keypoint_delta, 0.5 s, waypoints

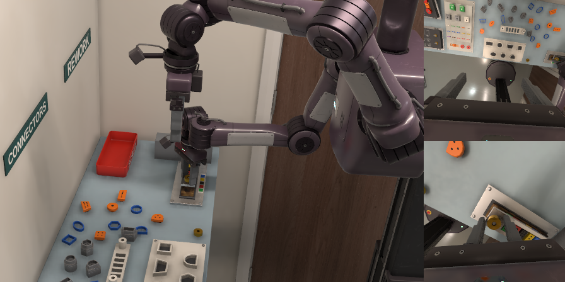R 6 1065 1582, 0 100 0, -55 0 84, 36. L -26 617 1121, 0 100 0, 1 0 100, 110. Base. Camera 1138, 4 51 86, 100 -7 0

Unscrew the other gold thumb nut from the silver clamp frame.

R499500500472499527530499473 L500500500 B500500500
